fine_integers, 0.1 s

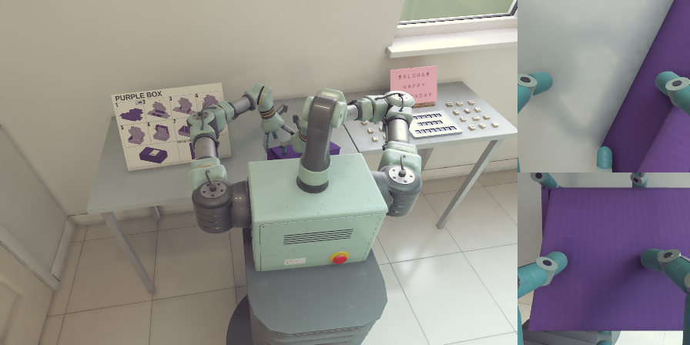R 425 -63 914, 37 8 -93, -26 -95 -19, 82, tips 0 -49 147, 44 23 147, -41 24 147. L 574 -21 847, -9 -31 -95, -31 -89 32, 110, tips 0 64 146, 55 -31 147, -55 -31 147. Base. Camera -431 154 1724, 69 -6 -72, -10 -99 -2
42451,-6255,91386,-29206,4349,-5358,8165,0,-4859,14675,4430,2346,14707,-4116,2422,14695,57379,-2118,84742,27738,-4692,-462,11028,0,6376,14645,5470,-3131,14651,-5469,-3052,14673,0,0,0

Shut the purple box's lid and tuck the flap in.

41243,-6698,90286,-30510,4535,-2050,7550,0,-4831,14675,3730,2646,14607,-3684,2170,14570,57407,-2121,84744,27747,-4708,-437,11119,0,6407,14610,5474,-3139,14644,-5561,-3162,14673,-9,12,1
